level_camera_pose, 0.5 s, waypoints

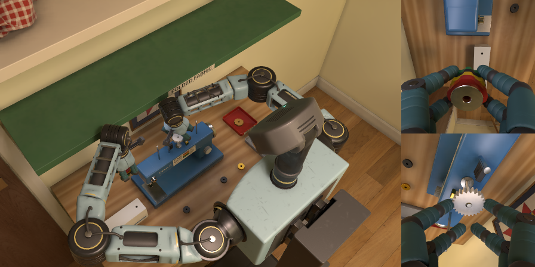R -76 1099 792, 7 95 30, -92 -5 38, 38, tips 19 -26 131, 19 28 131, -19 11 128, -19 -11 127. L -253 1053 600, -6 100 7, 65 9 -76, 23, tips 20 19 130, 19 -20 130, -19 -16 129, -19 17 130. Base. Camera 1349, 0 81 58, 100 0 0
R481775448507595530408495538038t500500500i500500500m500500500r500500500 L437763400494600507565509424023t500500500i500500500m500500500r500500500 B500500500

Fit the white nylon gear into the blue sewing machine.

R481778448508595530408495538023t500510498i500485496 L437763400494600507565509424008t500491497i499515495m499509497r499491497
